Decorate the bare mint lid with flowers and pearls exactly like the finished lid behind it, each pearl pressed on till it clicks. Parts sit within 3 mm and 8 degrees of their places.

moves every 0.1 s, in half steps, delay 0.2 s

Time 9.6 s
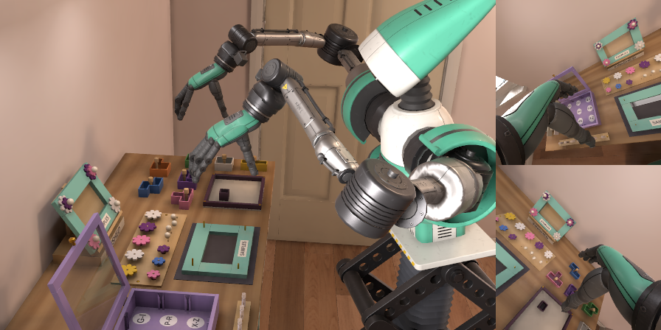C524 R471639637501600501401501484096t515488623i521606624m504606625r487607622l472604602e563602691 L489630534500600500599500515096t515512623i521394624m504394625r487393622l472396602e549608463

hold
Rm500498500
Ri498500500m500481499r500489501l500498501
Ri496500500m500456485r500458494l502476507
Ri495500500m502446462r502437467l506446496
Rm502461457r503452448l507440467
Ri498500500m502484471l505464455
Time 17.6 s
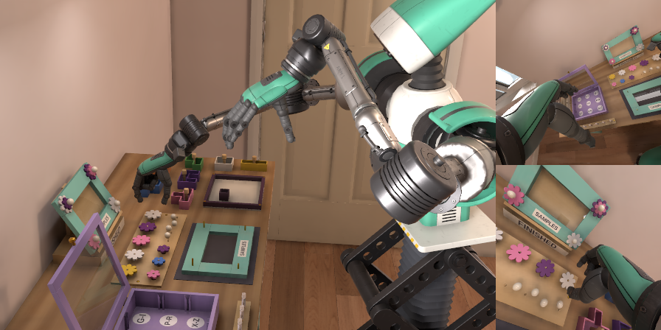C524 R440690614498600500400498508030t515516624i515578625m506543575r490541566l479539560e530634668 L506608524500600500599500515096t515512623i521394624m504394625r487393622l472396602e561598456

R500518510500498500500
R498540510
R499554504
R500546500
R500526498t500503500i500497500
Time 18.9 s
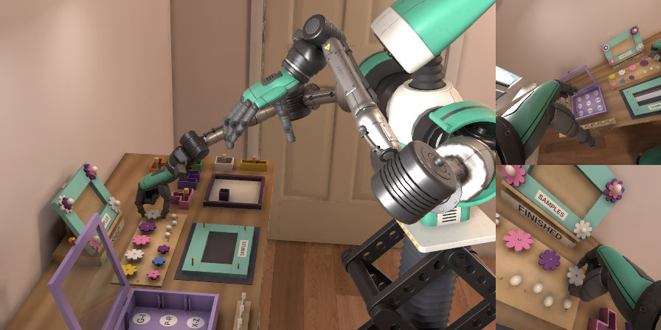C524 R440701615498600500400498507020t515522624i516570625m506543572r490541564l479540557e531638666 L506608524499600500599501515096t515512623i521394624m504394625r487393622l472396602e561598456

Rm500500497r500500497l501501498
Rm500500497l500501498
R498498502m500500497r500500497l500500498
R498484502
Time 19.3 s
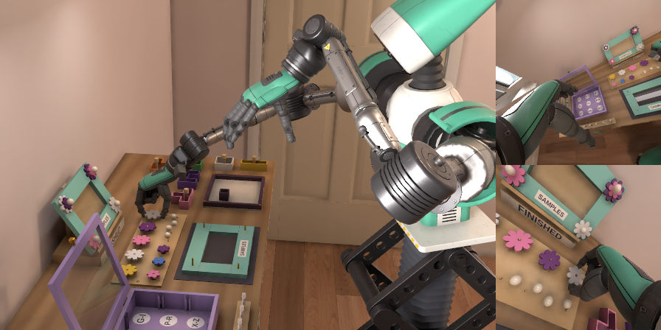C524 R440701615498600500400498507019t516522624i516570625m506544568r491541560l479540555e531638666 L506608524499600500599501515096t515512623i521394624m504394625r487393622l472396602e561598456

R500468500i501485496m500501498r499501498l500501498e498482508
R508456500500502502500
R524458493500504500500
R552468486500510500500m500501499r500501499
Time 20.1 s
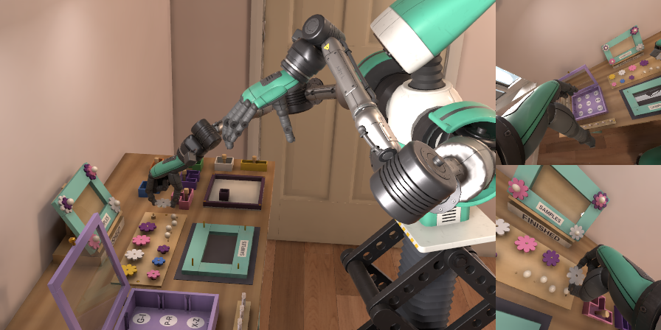C524 R450692613497600501401497513020t515522624i516570625m506545563r490542556l478542551e534634672 L506608524500600500599500515096t515512623i521394624m504394625r487393622l472396602e561598457

R600500474500518498500
R600500472500516498500
R602502472500516498500
R601502474500518498500
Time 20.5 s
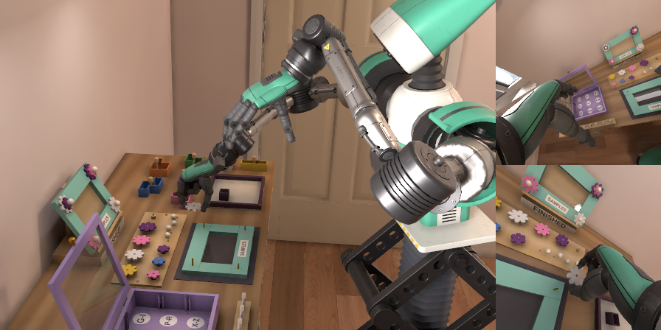C524 R470691607497600500403497526020t515522624i516570625m506545563r490542556l478542551e538635675 L506608524500600500599500515096t515512623i521394624m504394625r487393622l472396602e561598456

R598506474500518498500
R585512477500516498500e494522482
R567518482500516498500e492522480
R539522488500512498500
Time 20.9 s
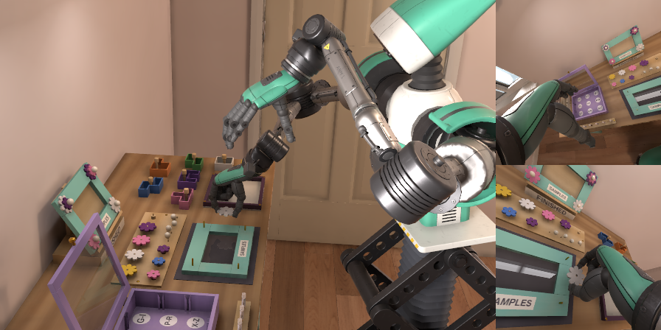C524 R491691602497600501407497538020t515522624i516570625m506545563r490542556l478542551e539639675 L506608524500600500599500515096t515512623i521394624m504394625r487393622l472396602e561598456

R518522494500506498500
R504514499
hold
hold
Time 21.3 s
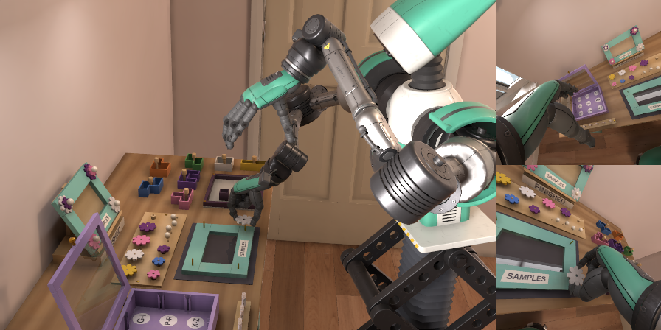C524 R500695599497600501411497545020t515522624i516570625m506545563r490542556l478542551e538642672 L506608524499600500599501515096t515512623i521394624m504394625r487393622l472396602e561598457

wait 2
R500504498
R503508496
R503510496
R500508500
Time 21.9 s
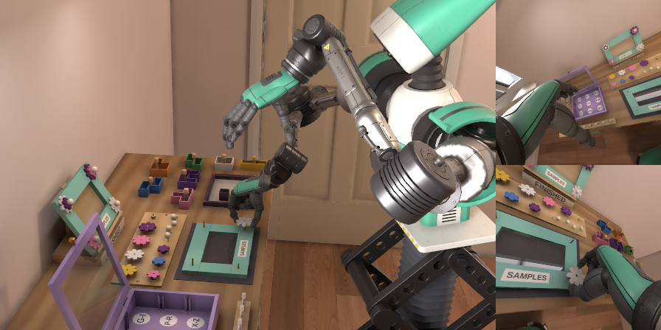C524 R501696599498600501411498545020t515522624i516570625m506545563r490542556l478542551e538643671 L506608524499600500599501515096t515512623i521394624m504394625r487393622l472396602e561598456

R500506500
R500506500
hold
hold
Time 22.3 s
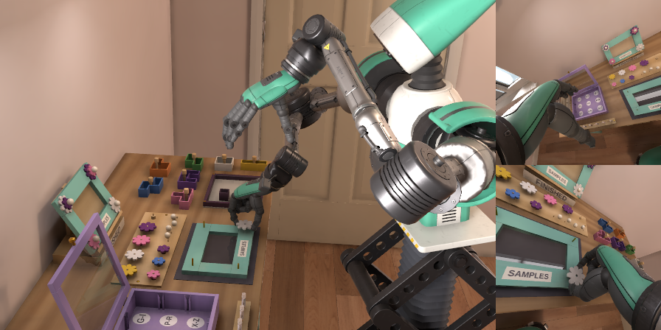C524 R501698599498600501411498545020t515522624i516570625m506545563r490542556l478542551e538644671 L506608524500600500599500515096t515512623i521394624m504394625r487393622l472396602e561598456

hold
R500502500t501509498i501492498
R500504500t500501500i500499500
Rt500499500i500501500
Rt500498500i500501500
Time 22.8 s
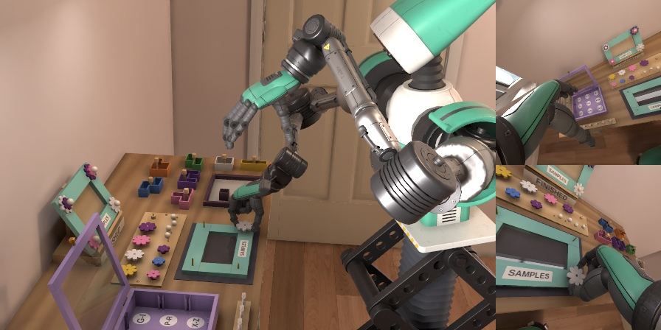C524 R501699599498600501411498545020t515522624i516570625m506545563r490542556l478542551e538644671 L506608524499600500599501515096t515512623i521394624m504394625r487393622l472396602e561598456

Rt500498500i500502500
R502498500t500497500i500503500
R502486500t500497500i500504500
R498472502m500499502r500499502l500499501
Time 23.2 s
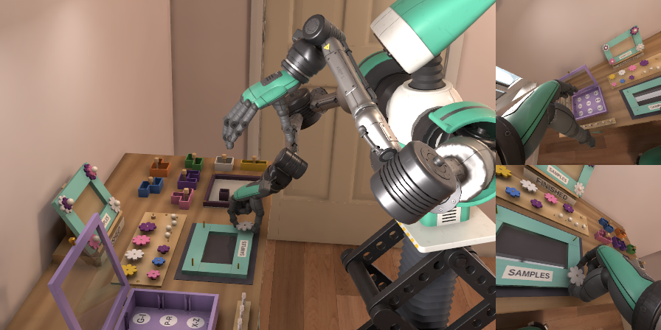C524 R501699599498600501411498545024t515520624i515572625m506545563r490542556l478542551e538644671 L506608524499600500599501515096t515512623i521394624m504394625r487393622l472396602e561598456

R484462501t500497500i500503500m500498506r500499504
R463464500m500498507l500498505
R431476500500498500500m500499507r500499506l500500504e481482492
R404488500500496500500m500500505l500499502e478482487
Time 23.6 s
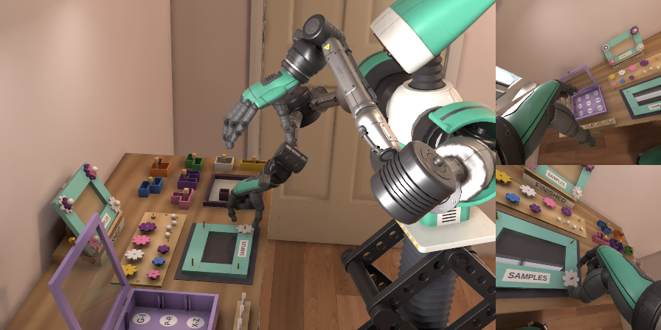C524 R500694599498600501411497545028t515517624i515576625m506544566r490541558l478541552e538643671 L506608524499600500599501515096t515512623i521394624m504394625r487393622l472396602e561598456

R389494501500494500500r500500504l500500502e477486483
R385496500500494500500r500500502e476492477
R384498500500494502500i500501500m500500501r500500502e474494470
R384498498500494502500l501500502e471496465
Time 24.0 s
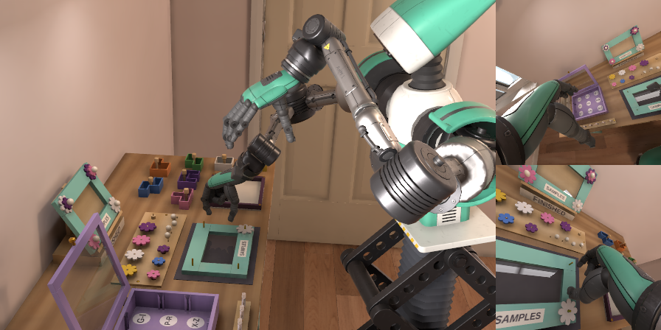C524 R482691599498600501410498543030t515515624i515577625m506543573r490540564l478540556e533639668 L506608524499600500599501515096t515512623i521394624m504394625r487393622l472396602e561598456

R384500500500494502500e470496459
R385502500e469496455
R396506500500496502500l500499501e473496453
R415516498500494502500e479502457
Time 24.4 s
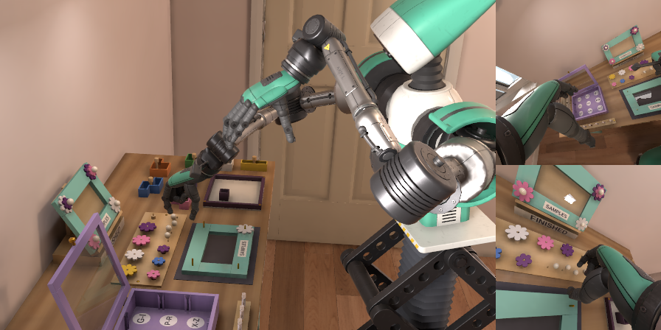C524 R460691599499600501408498540030t515515624i515578625m506543574r490540566l478540558e527638661 L506608524499600500599501515096t515512623i521394624m504394625r487393622l472396602e561598456

R447522499e488504471
R478524499500498502500
R494516501
hold
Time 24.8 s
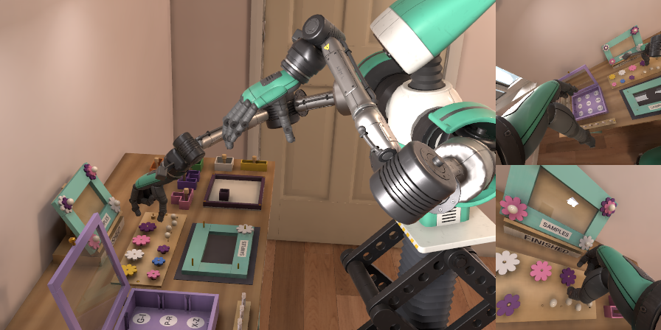C524 R439694599498600501407498536030t515515624i515578625m506543574r490540566l478539560e522638652 L506608524499600500599501515096t515512623i521394624m504394625r487393622l472396602e561598457

hold
hold
hold
R500514498
R500526498
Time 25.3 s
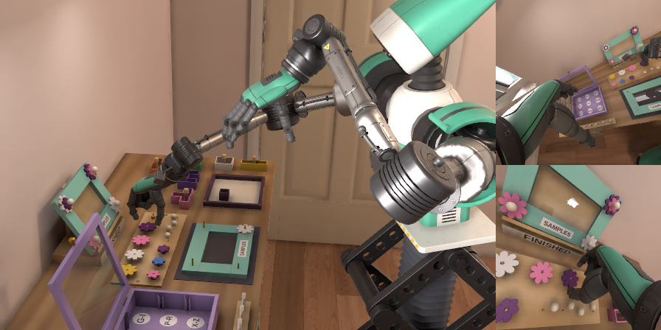C524 R438696599498600501407498536030t515515624i515578625m506543574r490540566l478539560e522639651 L506608524499600500599501515096t515512623i521394624m504394625r487393622l472396602e561598457

R502526500
R500516502t500503500i500498500
R500508500500498502500t500508500i500492500
Rt500505500i500494500
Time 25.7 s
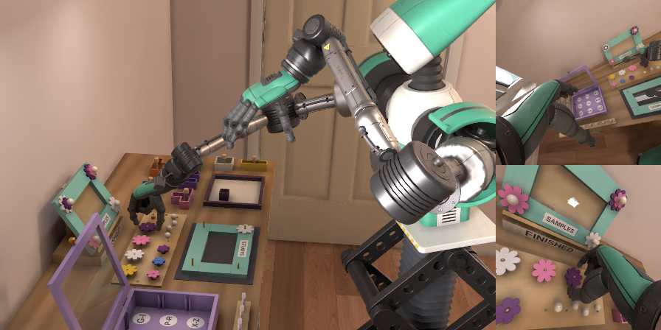C524 R438700599498600501407498536030t515515624i515578625m506543574r490540566l478539560e522640650 L506608524500600500599500515096t515512623i521394624m504394625r487393622l472396602e561598457

R502500500500500500500t500505499i500496500m500500499r500500499l500500499
R500502502t501510498i501492499m500500497r500500497l501500498
Rt501517497i501485497m500500497l501501497
Rt501516497i501486497m500500497r500500497
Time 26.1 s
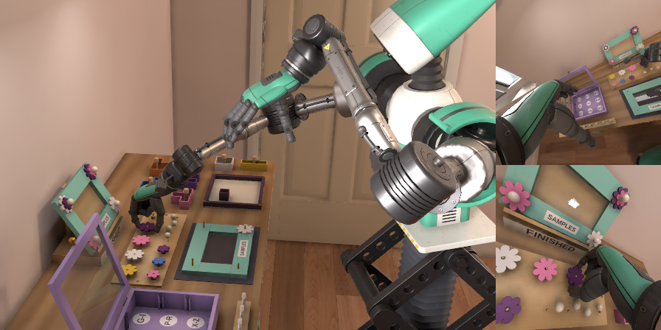C524 R438701598497600501407497535023t515520624i515573625m506543574r490540566l478539559e523641650 L506608524499600500599501515096t515512623i521394624m504394625r487393622l472396602e561598457

Rt501520496i502484496m500500497r500500497l501500497
Ri502484496m500500497r500500497l500500498
Rm500500497r500500497l500500498
Rm500500497r500500497l500500498
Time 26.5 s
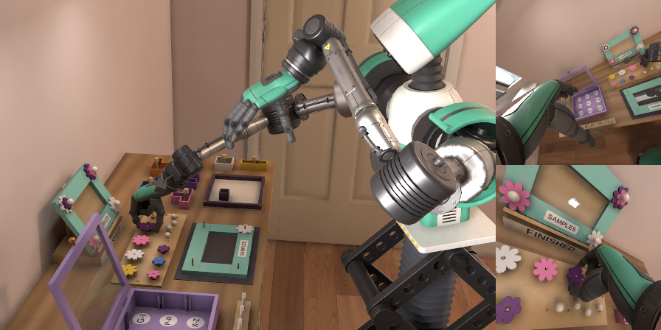C524 R438701598498600501407497536020t515521624i516570625m506543570r490540562l479540556e523641650 L506608523499600500599501515096t515512623i521394624m504394625r487393622l472396602e561598457

R500498502
R500484502m500500497r500501498l500501498
R502468502
R512456502
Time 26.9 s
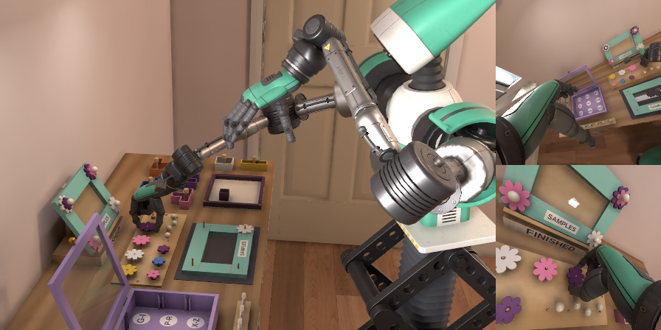C524 R439701598498600501407498536020t516522624i516570625m506543566r490540559l479540553e523641650 L506608523499600500599501515096t515512623i521394624m504394625r487393622l472396602e561598457

R531456500500502500500m500501499r499501499l500501499
R563468503500506500500t500513498i501489498
R591482507500508500500t501511498i501491498m500501499r500501499l500501499e526494550
R607494508500508500500t501513497i501488497m500501499r500501499
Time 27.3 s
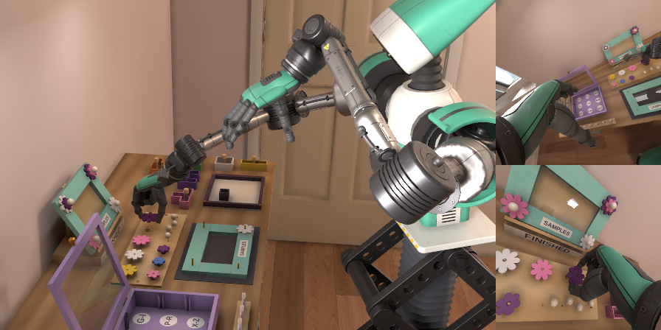C524 R441693599497600501407497536019t515522624i516570625m506544564r490541557l478541552e523639654 L506608524500600500599500515096t515512623i521394624m504394625r487393622l472396602e561598457

R609498507500508498500t501515497i501486497
R601508507500508498500t501516496i502484496r500501499
R585512506500508498500t501518496i502482496
R554516503
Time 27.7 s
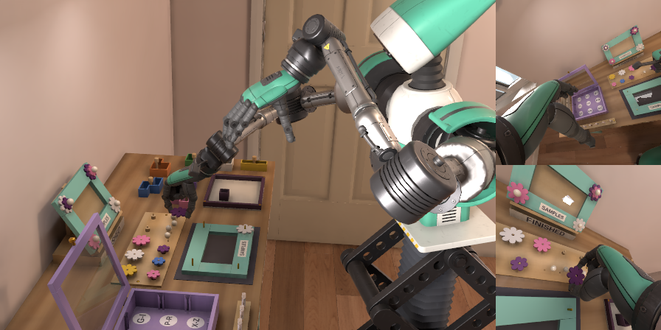C524 R462691600497600501409497542020t515522624i515571625m506545562r490542556l478542551e529639664 L506608524500600500599500515096t515512623i521394624m504394625r487393622l472396602e561598456

R527518500500502498500
R508514500t501515496i502485496
Rt501509498i502491498
Rt500507499i502493499
